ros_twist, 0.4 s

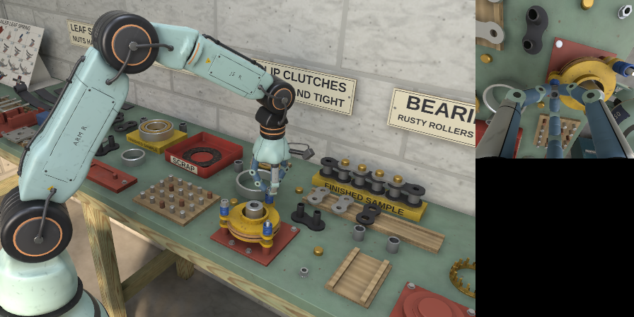R 444 -225 113, 0 -1 -100, -96 28 0, 13, tips 0 -15 147, 12 7 147, -13 7 146. Base. Camera -337 -685 707, 71 51 -49, 59 -81 0

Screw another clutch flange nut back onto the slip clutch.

twist: {linear: {x: 0.000, y: 0.000, z: 0.000}, angular: {x: 0.00, y: 0.00, z: 2.11}}
gripper: {position: 0.028}
thumb: {thumb_x: 0.000, thumb_y: -0.025, thumb_z: -0.001}
index: {index_x: 0.024, index_y: 0.011, index_z: -0.001}
middle: {middle_x: -0.018, middle_y: 0.009, middle_z: -0.001}
cmd_vel: {linear: {x: 0.000, y: 0.000}, angular: {z: 0.000}}
